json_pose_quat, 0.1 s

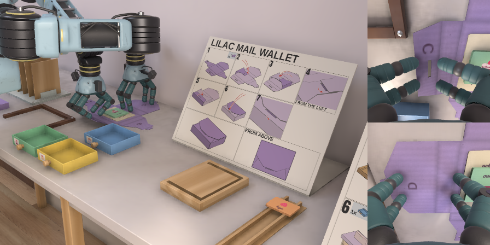R 509 -99 15, 0 0 -100, -100 4 0, 71, tips 19 -45 131, 19 43 131, -19 44 131, -19 -45 131. L 332 -92 14, -6 0 -100, 100 -4 -6, 22, tips 19 18 109, 19 -20 110, -19 -20 110, -19 18 109. Base. Camera -409 -1157 521, 68 63 -38, 68 -73 0
{"right": {"position": [0.509, -0.099, 0.015], "rotation": [0.000, 0.693, -0.721, 0.000], "gripper": 0.071, "thumb": [0.019, -0.045, 0.131], "index": [0.019, 0.043, 0.131], "middle": [-0.019, 0.044, 0.131], "ring": [-0.019, -0.045, 0.131]}, "left": {"position": [0.332, -0.092, 0.014], "rotation": [0.019, -0.720, -0.693, 0.020], "gripper": 0.022, "thumb": [0.019, 0.018, 0.109], "index": [0.019, -0.020, 0.110], "middle": [-0.019, -0.020, 0.110], "ring": [-0.019, 0.018, 0.109]}, "base": [0.000, 0.000, 0.000]}

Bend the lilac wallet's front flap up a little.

{"right": {"position": [0.509, -0.099, 0.009], "rotation": [-0.001, 0.693, -0.721, -0.001], "gripper": 0.072, "thumb": [0.019, -0.043, 0.131], "index": [0.019, 0.045, 0.132], "ring": [-0.019, -0.046, 0.131]}, "left": {"position": [0.338, -0.092, 0.018], "rotation": [0.051, -0.719, -0.692, 0.050], "gripper": 0.007, "index": [0.019, -0.015, 0.107], "middle": [-0.019, -0.015, 0.107]}}
